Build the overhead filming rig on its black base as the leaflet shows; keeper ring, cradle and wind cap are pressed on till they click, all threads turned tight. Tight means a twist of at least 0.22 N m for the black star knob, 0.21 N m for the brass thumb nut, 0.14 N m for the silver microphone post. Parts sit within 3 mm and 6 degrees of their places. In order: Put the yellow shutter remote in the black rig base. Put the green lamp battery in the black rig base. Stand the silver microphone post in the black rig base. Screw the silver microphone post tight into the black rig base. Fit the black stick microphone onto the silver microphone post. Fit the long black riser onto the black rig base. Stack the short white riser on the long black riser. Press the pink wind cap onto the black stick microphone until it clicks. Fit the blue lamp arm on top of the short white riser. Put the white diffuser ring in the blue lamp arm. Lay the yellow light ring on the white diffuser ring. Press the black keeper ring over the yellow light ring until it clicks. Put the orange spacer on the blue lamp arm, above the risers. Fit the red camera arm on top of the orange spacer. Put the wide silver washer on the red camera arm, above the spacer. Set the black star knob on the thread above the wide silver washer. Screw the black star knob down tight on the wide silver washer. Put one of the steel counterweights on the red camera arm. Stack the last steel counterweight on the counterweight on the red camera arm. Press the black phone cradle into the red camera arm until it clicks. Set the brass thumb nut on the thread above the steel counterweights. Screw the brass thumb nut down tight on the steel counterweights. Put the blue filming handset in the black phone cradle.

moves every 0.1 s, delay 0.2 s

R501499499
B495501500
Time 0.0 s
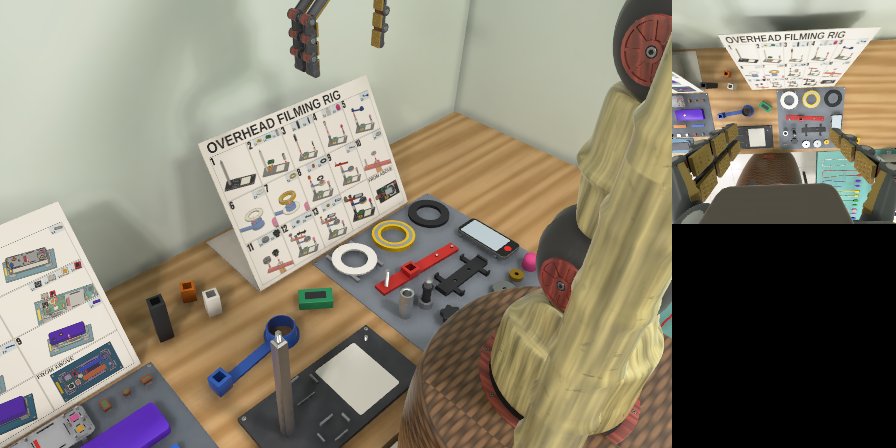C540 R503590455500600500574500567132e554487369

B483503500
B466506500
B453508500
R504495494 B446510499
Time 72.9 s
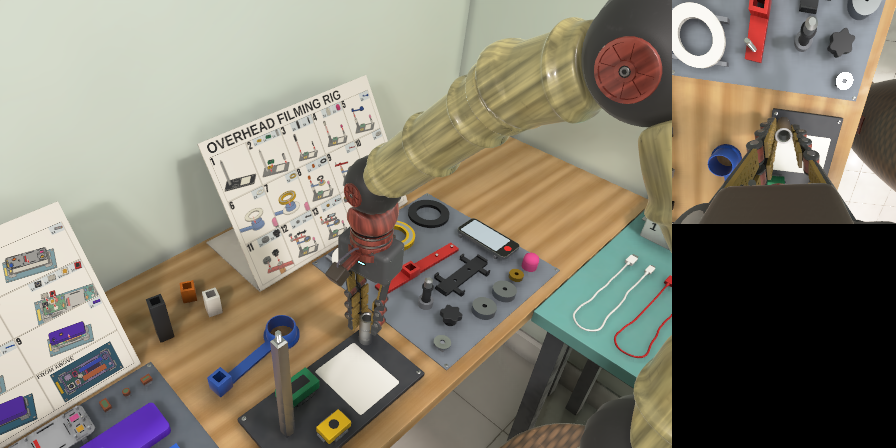C540 R514683407500600499580499440025e561541348

hold
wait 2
R501489499
R502479500
R503471501
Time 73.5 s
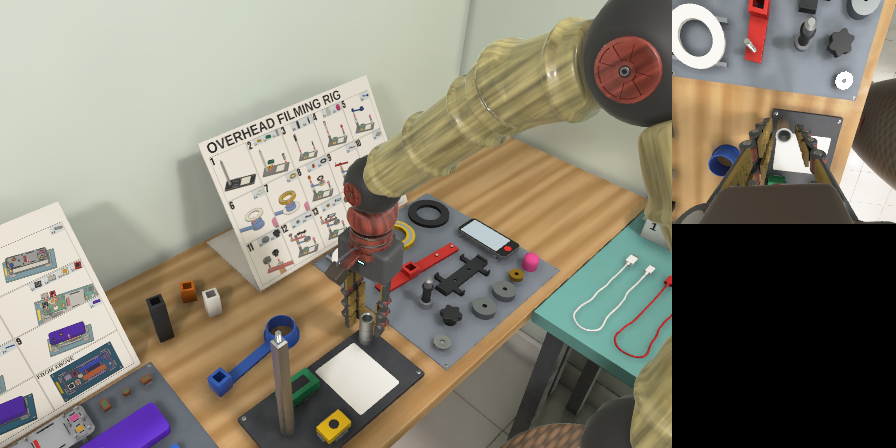C540 R514683407501600499579499439036e561541348

R507472504
R517474513500502500500
R528478521500505500500
R538482529500508500500
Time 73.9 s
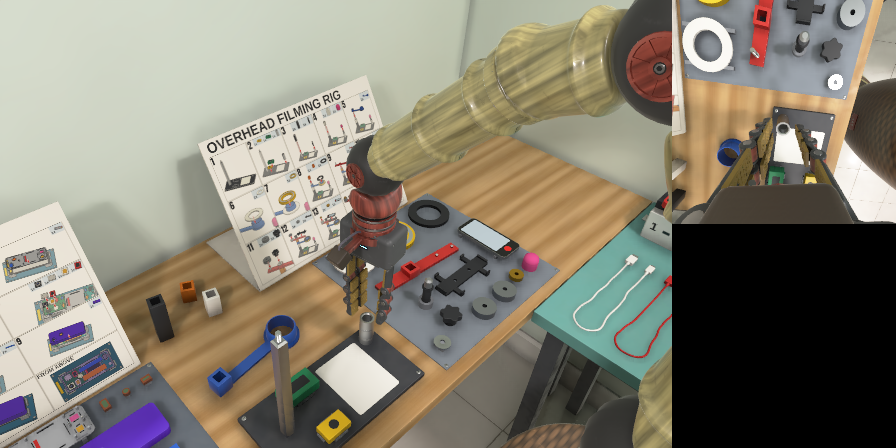C540 R514676407500600499579499439036e565539344

R542486532501508500500
R544491533501508500500
R542495532501508500500
R535502526501506499500
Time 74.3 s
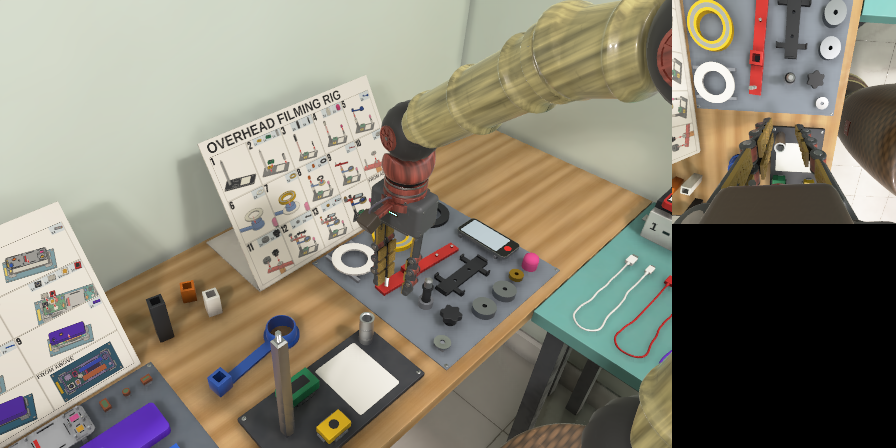C540 R526668416500600499575500433036e570537343

R525509519
R513513509501501499500
R505514503
R501509499
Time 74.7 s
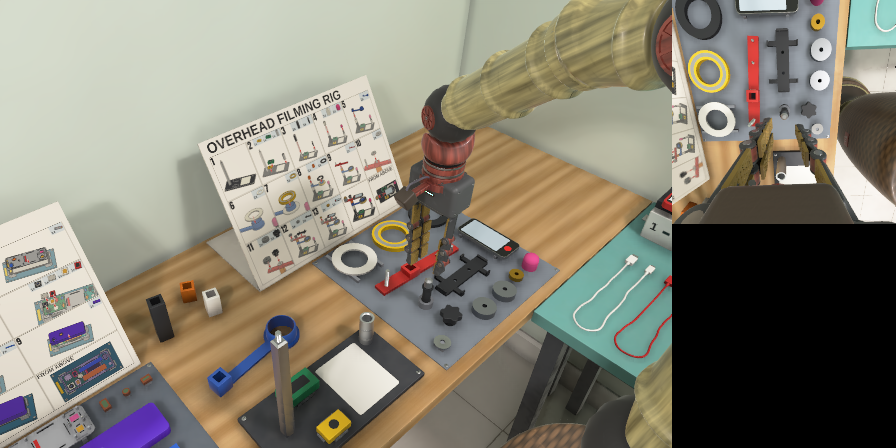C540 R542668428499600500568501427036e573538348

hold
hold
hold
hold
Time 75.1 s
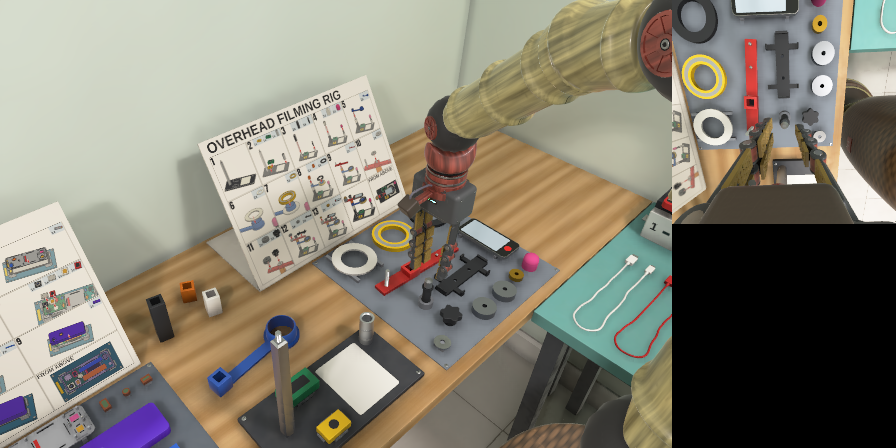C540 R543672429500600500568501427036e572539350

hold
hold
R500499499
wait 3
R500505498499500500496
R500511498
R501516498
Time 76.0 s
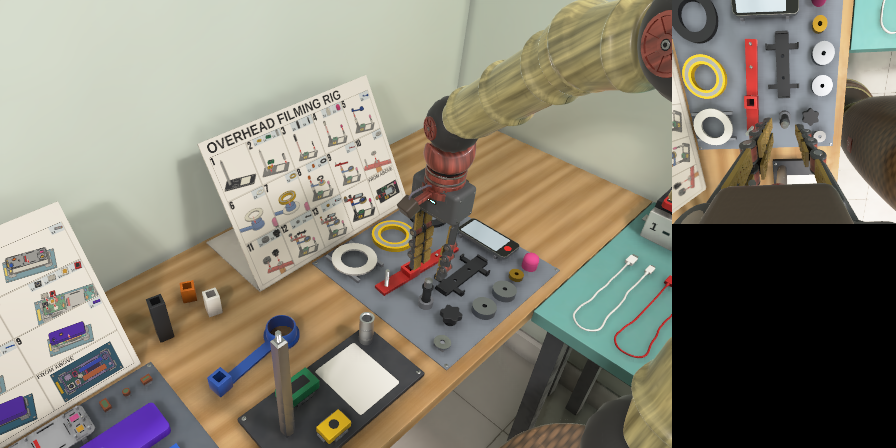C540 R543672429500600501568501427036e572539350

R501515499
R501513498
R500510499
R500505499
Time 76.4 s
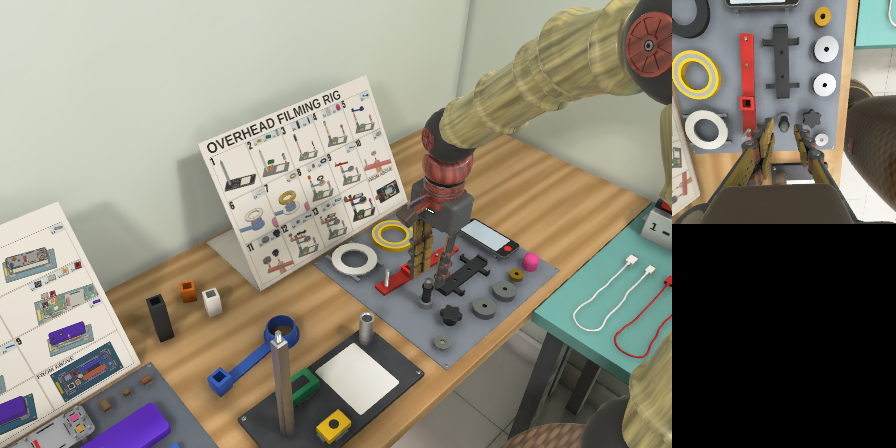C540 R543678429500600499568500427032e571541354

hold
hold
hold
hold
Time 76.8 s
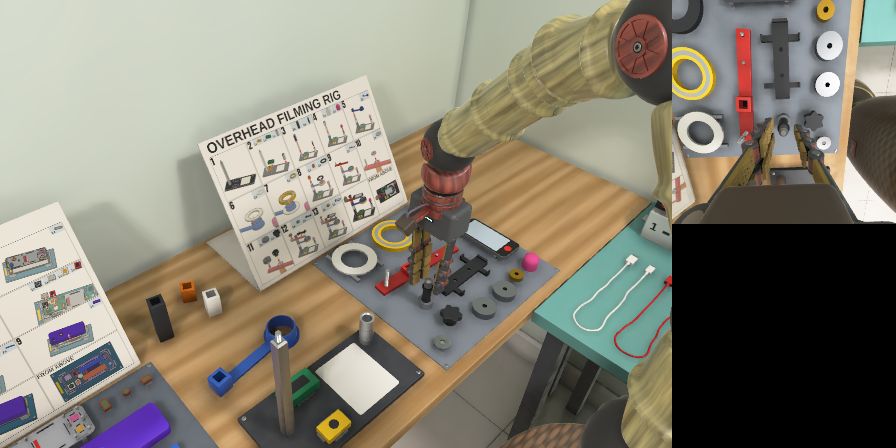C540 R542681429500600499568500427032e570541355

R501498500500500500468
hold
hold
R500499499
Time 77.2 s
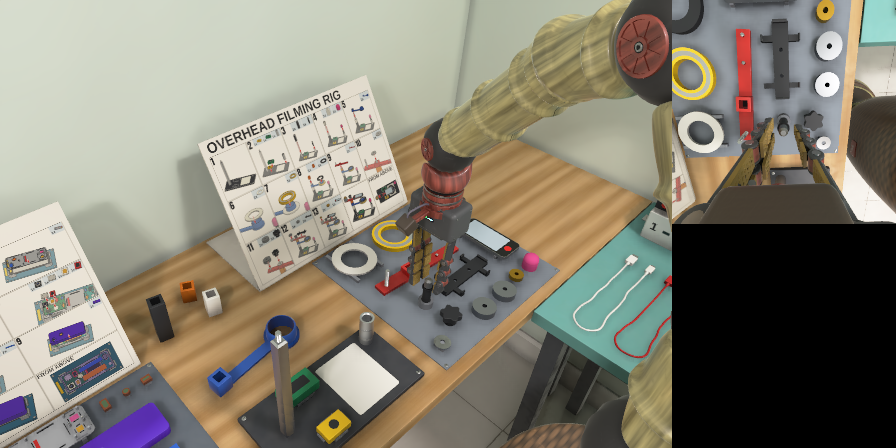C540 R543681429500600500568500427032e570541355

hold
hold
hold
hold
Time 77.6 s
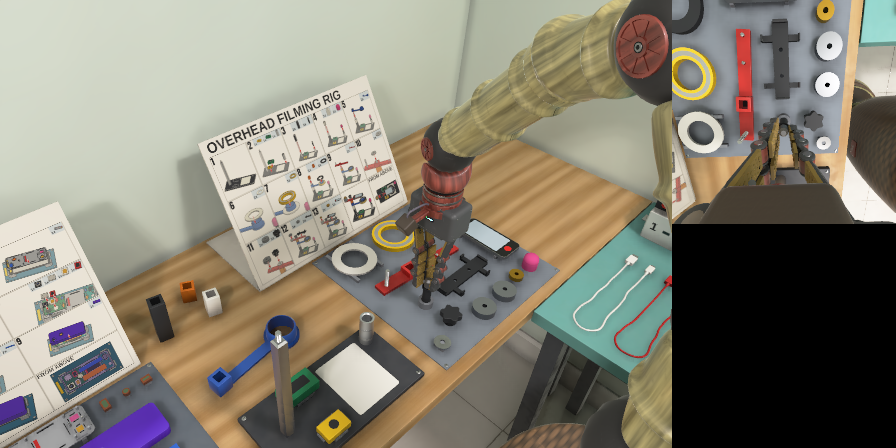C540 R543681429500600500568500427014e570541355

hold
hold
hold
hold
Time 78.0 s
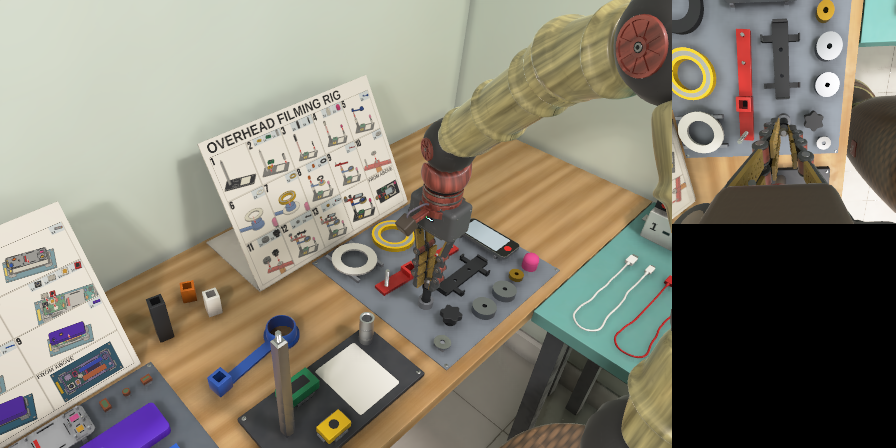C540 R543681429500600500568500427013e570541355

R501489499
R500480499
R496472496
R490472491
R479470483
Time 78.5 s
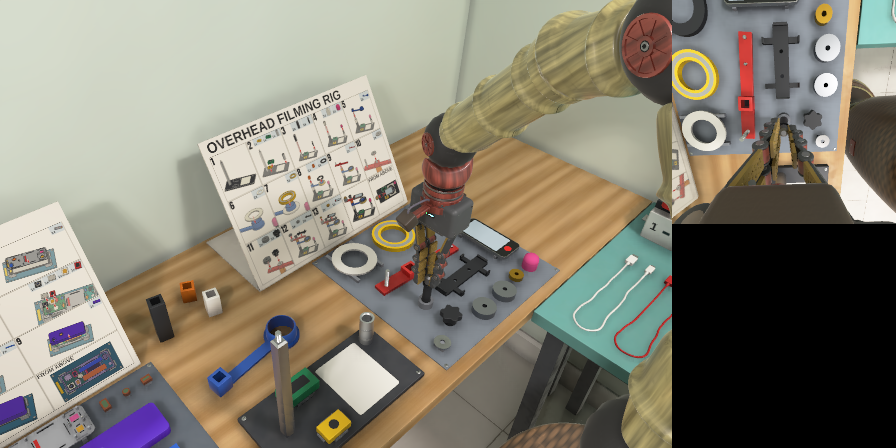C540 R543679429500600500568500427012e571540353

R469470475
R462473470
R459476468
R460480468499501500500
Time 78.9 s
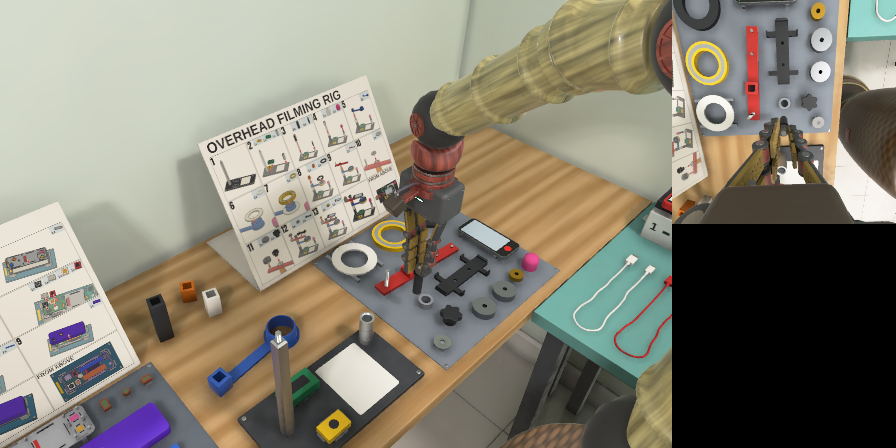C540 R535666423500600500568500427012e572537344

R462485470
R471494477
R480503484
R491511492
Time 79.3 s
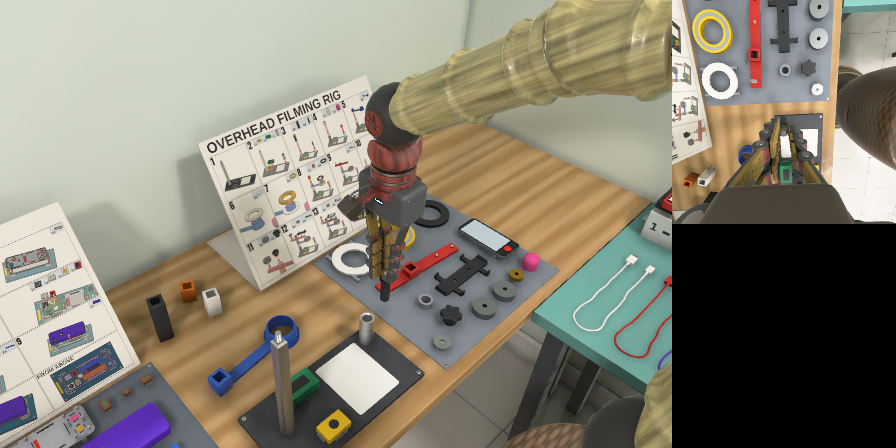C540 R519658411501600501567500426012e571535337

R497514497
R501509500500500501500
R502503499
hold
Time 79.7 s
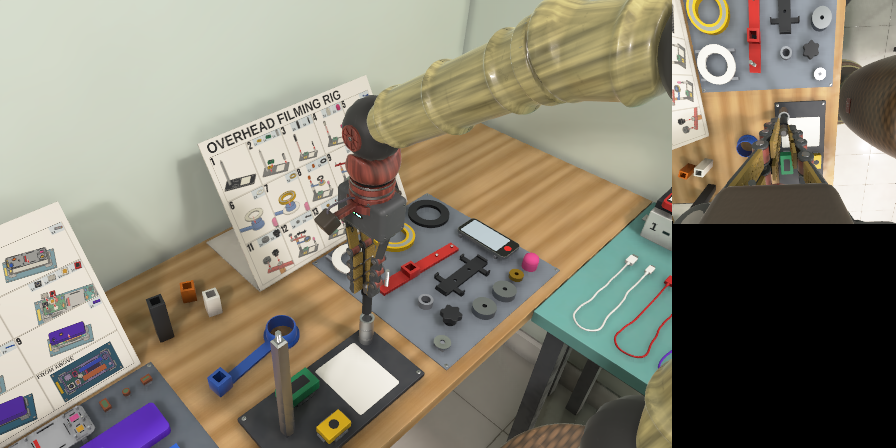C540 R513662407501600500567499426012e569536338

hold
hold
hold
R501499501
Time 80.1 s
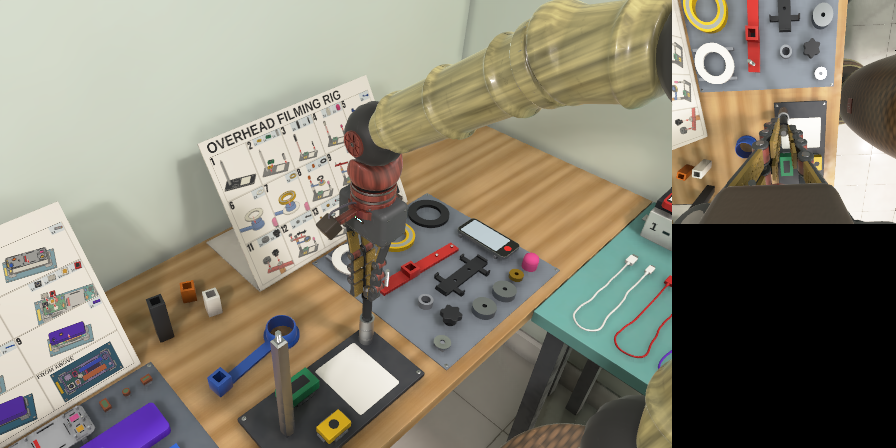C540 R513663406500600500567500426012e569536338

hold
hold
R502498500
hold
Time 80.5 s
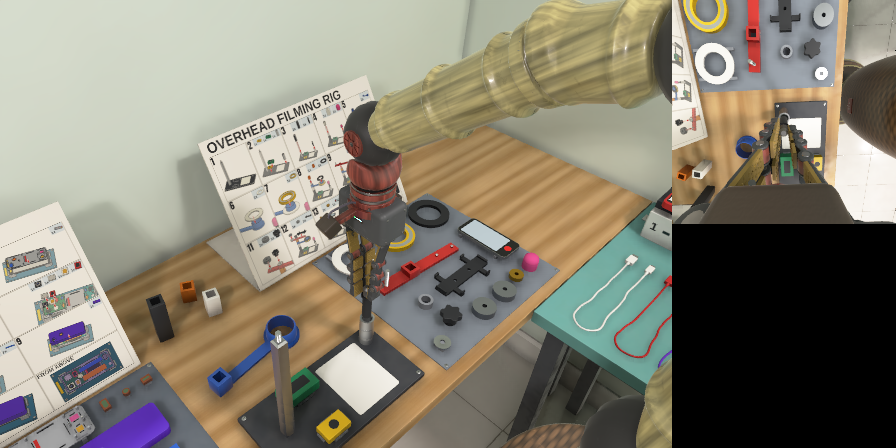C540 R513663407500600500567500426012e569536339

hold
R501499500
hold
hold
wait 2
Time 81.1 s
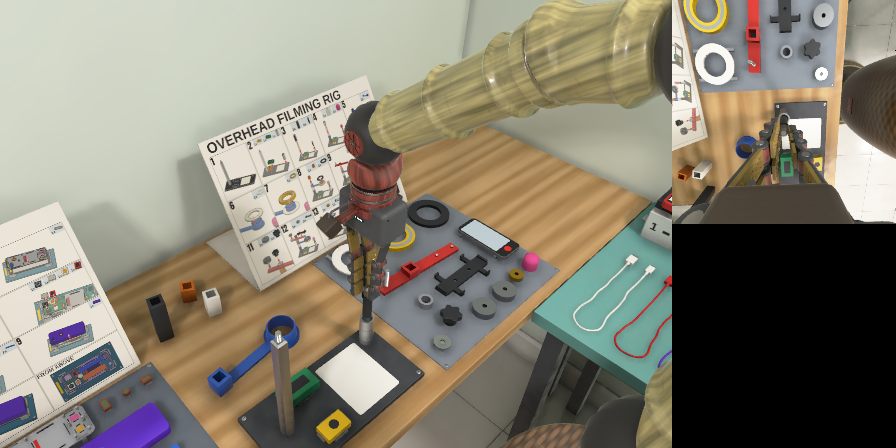C540 R513663407500600500567500426012e569536339

R501499499
R501502499
R501504499
R501504500
R501503500
R502503500
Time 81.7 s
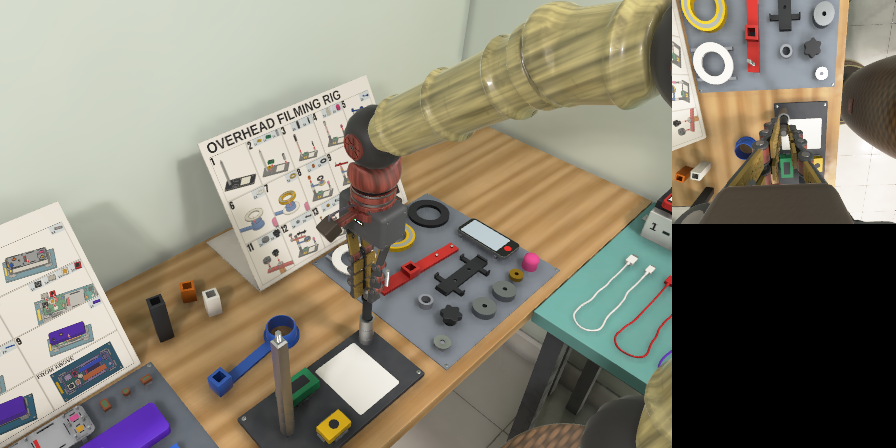C540 R513664407500600500567500426012e569536339

R502504500
R501504500
R501504499
R501504499
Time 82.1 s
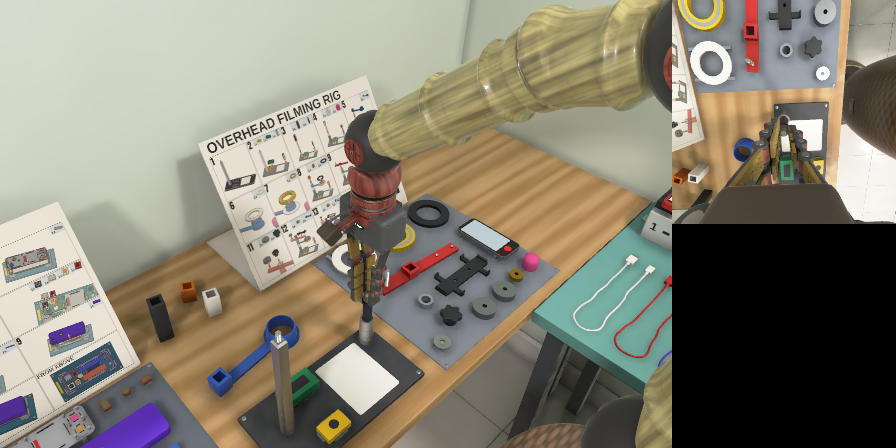C540 R513666407500600500567500426012e568537340

R501504500
R501504500
hold
hold
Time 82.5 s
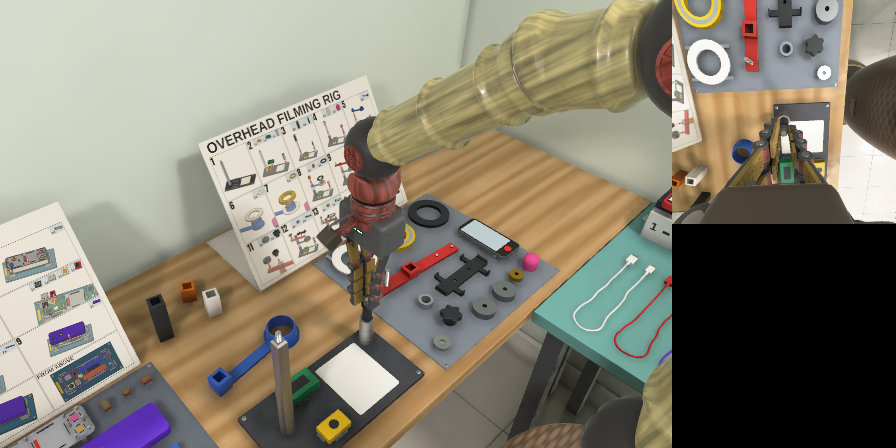C540 R513668407500600500567500426012e567537341

R501499500
hold
hold
R501499500500500500515
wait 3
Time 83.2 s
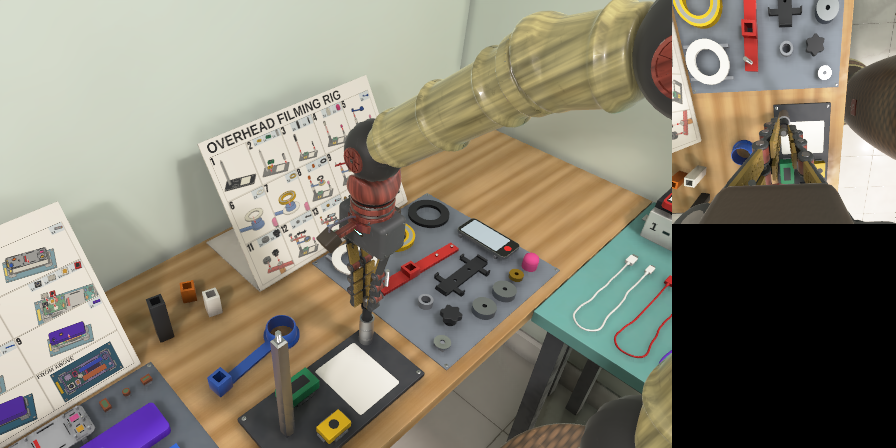C540 R513669407501600500567500426012e567537341

hold
hold
hold
hold
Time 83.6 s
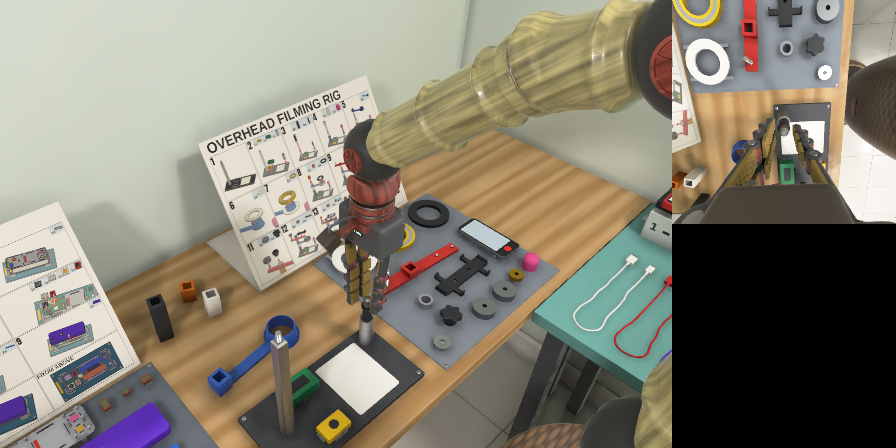C540 R513669407501600500567500426028e567537341

R497490499500499500513
R491482498501498500500
R478476496502493499500
R465477494504487497500
R454480494507479494500
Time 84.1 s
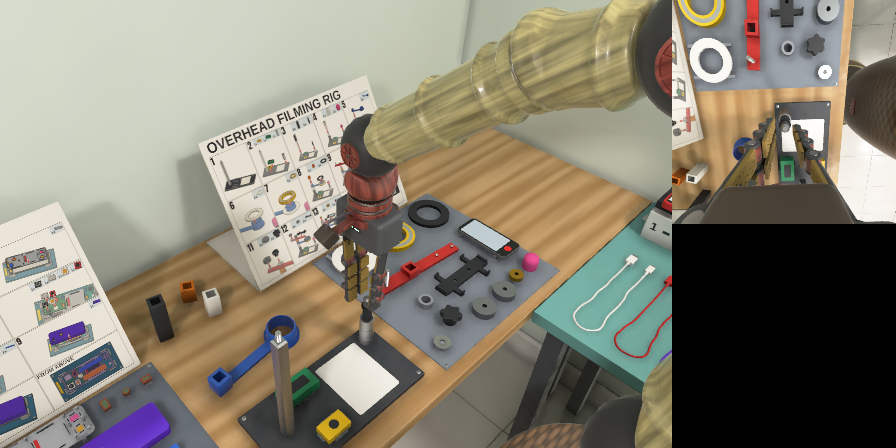C540 R512666407501600500568500427028e567537340

R449485493509474493500
R447490493510470494500
R447492493511469496500
R447494494512469497500
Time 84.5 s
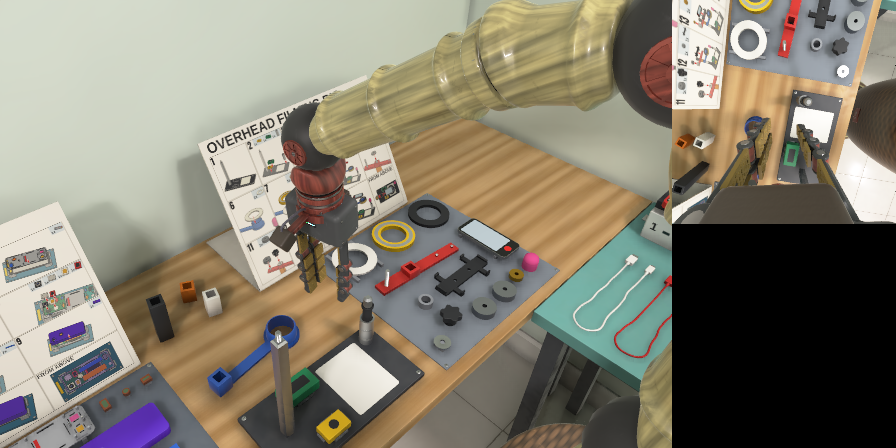C540 R495659404507599510585500447041e561537340

R446495495512470498500
R445498495512470500500
R445499495512469501500
R446501496513469503500
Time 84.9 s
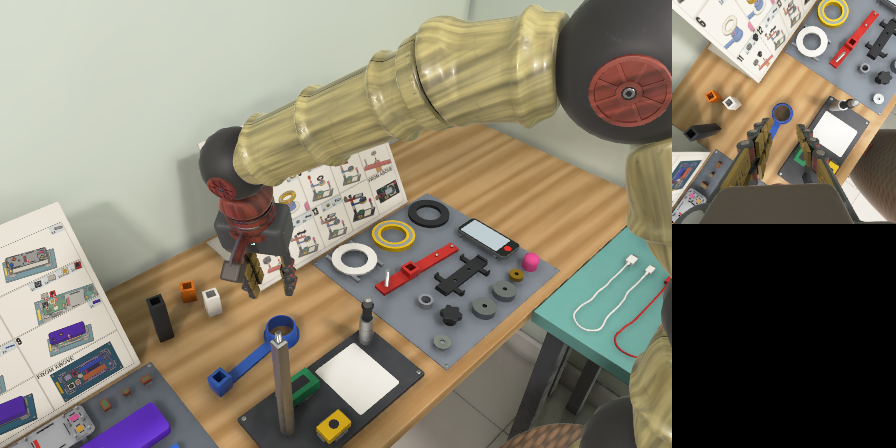C540 R473656402505596528599499486041e551539339

R446502497512470504500
R446506499510473505500
R447509501508477505500
R456517505506484504500
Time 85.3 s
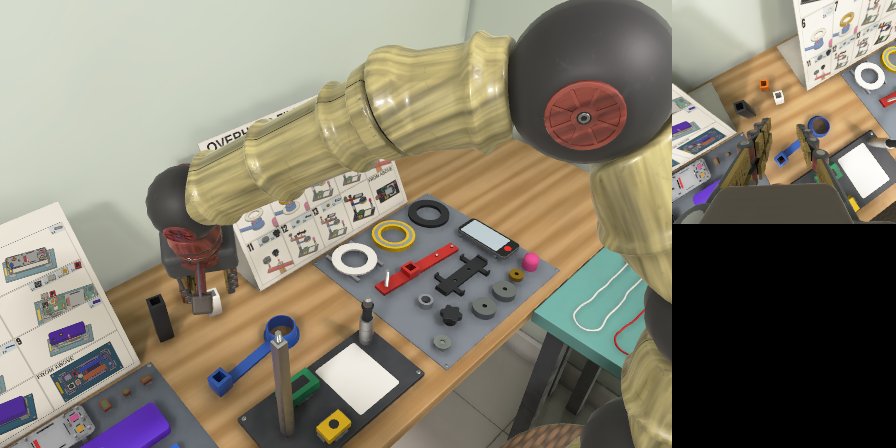C540 R450657400489590543596499528041e543542338

R466520508503491503500
R481519510501496502500
R492513509
R500507506
